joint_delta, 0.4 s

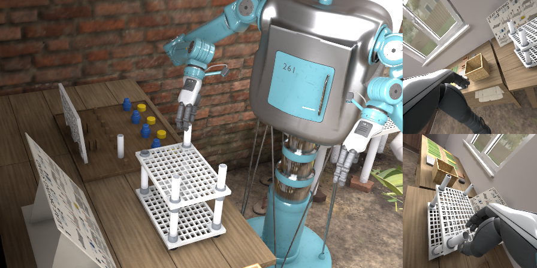R joints 25 50 -27 137 37 -86 39, 407 -222 260, 1 1 -100, 97 22 1, 40, tips 15 19 124, 21 74 125, 4 74 125. L joints 20 43 -6 144 38 -107 38, 387 272 310, 0 0 -100, -100 0 0, 96, tips 15 12 123, 21 -106 124, 4 -106 125. Torso joints 357. Base. Camera 1481 524 1037, -71 -46 -53, -58 81 7

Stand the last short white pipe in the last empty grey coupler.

R462576601455551528522501t501500500i500501500m500500500 B500500500
